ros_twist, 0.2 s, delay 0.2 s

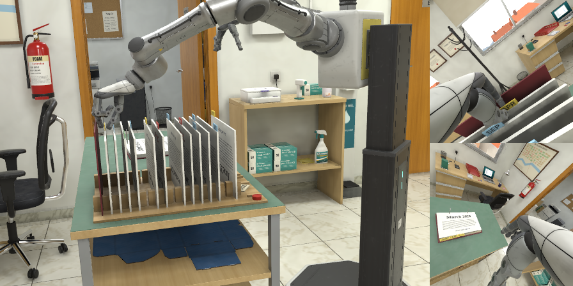R 557 76 1284, 0 0 -100, 100 0 0, 104, tips 9 -10 133, 25 112 135, 7 113 135, -11 113 131. L 486 852 1087, 14 17 -97, -64 -74 -22, 0, tips 17 -39 134, 17 -62 135, 7 -47 80, -11 -43 72. Base. Camera -584 1764 1333, 57 -79 -23, -81 -58 -3

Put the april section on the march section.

right_twist: {linear: {x: -0.002, y: -0.001, z: 0.001}, angular: {x: 0.00, y: 0.00, z: 0.00}}
right_gripper: {position: 0.104}
right_thumb: {thumb_x: 0.000, thumb_y: 0.000, thumb_z: 0.000}
right_index: {index_x: 0.000, index_y: 0.000, index_z: 0.000}
right_middle: {middle_x: 0.000, middle_y: 0.000, middle_z: 0.000}
right_ring: {ring_x: 0.000, ring_y: 0.000, ring_z: 0.000}
left_twist: {linear: {x: 0.000, y: 0.004, z: -0.017}, angular: {x: 0.00, y: 0.00, z: 0.00}}
left_gripper: {position: 0.000}
left_thumb: {thumb_x: 0.001, thumb_y: -0.017, thumb_z: 0.000}
left_index: {index_x: 0.002, index_y: 0.012, index_z: 0.000}
left_middle: {middle_x: 0.000, middle_y: 0.000, middle_z: 0.000}
left_ring: {ring_x: 0.000, ring_y: 0.000, ring_z: 0.000}
cmd_vel: {linear: {x: 0.000, y: 0.000}, angular: {z: 0.00}}
